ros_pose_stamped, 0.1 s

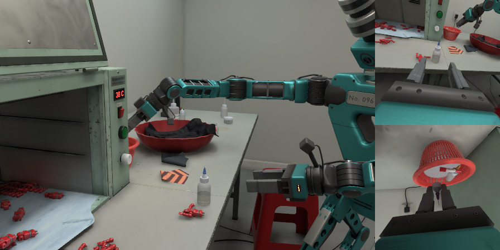R 697 -486 883, 69 -26 -67, 35 94 0, 22. L 534 4 842, 57 -80 -21, -81 -58 0, 56. Camera 1035 559 1150, -47 -85 -23, -88 48 1
right_pose: {position: {x: 0.6974, y: -0.4862, z: 0.8826}, orientation: {x: 0.162, y: 0.899, z: -0.073, w: 0.399}}
right_gripper: {position: 0.0215}
left_pose: {position: {x: 0.5337, y: 0.0041, z: 0.8420}, orientation: {x: 0.692, y: -0.354, z: 0.559, w: 0.289}}
left_gripper: {position: 0.0559}

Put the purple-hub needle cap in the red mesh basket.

right_pose: {position: {x: 0.7052, y: -0.5030, z: 0.8786}, orientation: {x: 0.162, y: 0.899, z: -0.075, w: 0.400}}
right_gripper: {position: 0.0175}
left_pose: {position: {x: 0.5337, y: 0.0039, z: 0.8419}, orientation: {x: 0.692, y: -0.354, z: 0.559, w: 0.289}}
